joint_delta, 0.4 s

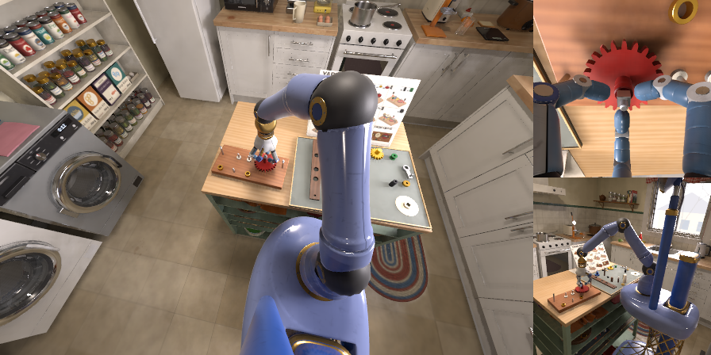R joints -23 33 12 102 -9 45 -15, 461 248 76, 1 0 -100, 58 82 1, 30, tips 0 -23 132, 20 12 132, -20 11 132. Torso joints 584. Base. Camera 5 163 712, 49 9 -87, 18 -98 0

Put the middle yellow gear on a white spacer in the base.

R602433504499526570385499t500500500i500500500m501500500 B500500500
